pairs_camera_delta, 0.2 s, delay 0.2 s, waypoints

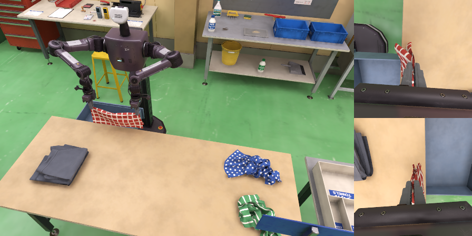R -629 -81 1757, -4 79 61, 18 -60 78, 5. L -284 -33 1714, -3 79 62, -18 60 -78, 4. Base. Camera 2217, 1 -70 -72

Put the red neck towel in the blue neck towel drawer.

R: position x=+1 y=+0 z=-1 rotation rx=+0.0 ry=+0.0 rz=+0.1 grip=-1 | L: position x=+0 y=+0 z=+0 grip=+2 | base forward=-29 left=-50 turn_left=+0.0
